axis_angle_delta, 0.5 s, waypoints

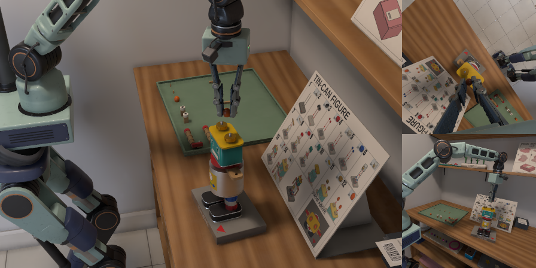R 472 -395 322, -1 1 -100, -93 37 1, 16. Base. Camera 222 -1551 1012, 14 83 -54, 98 -18 -4

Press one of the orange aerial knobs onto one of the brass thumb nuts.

position: 0.3 -1.9 -2.2; rotation: -0.84 -0.15 -0.52 0.8; gripper: 0.0
base: 0.0 0.0 0.0
